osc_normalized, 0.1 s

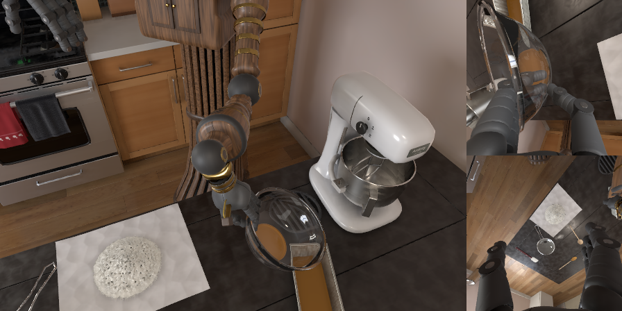R 668 22 672, 0 0 -100, 0 100 0, 126, tips 0 -75 145, 23 74 147, 0 74 147, -23 74 147. L 649 452 238, -8 36 -93, 24 -90 -37, 0, tips 0 11 144, 23 -7 146, 0 -5 146, -23 -7 145. Camera 1125 613 961, -66 -27 -70, -38 93 0

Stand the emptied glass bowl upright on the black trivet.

[0.000, 0.000, 0.000, 0.000, 0.000, 0.000, -1.00, 0.000, 0.000, 0.000, 0.000, 0.000, 0.000, 0.000, 0.000, 0.000, 0.000, 0.000, 0.000, -0.062, -0.019, -0.044, 0.108, 0.026, -0.004, 1.00, 0.000, 0.000, 0.000, 0.000, 0.000, 0.000, 0.000, 0.000, 0.000, 0.000, 0.000, 0.000]
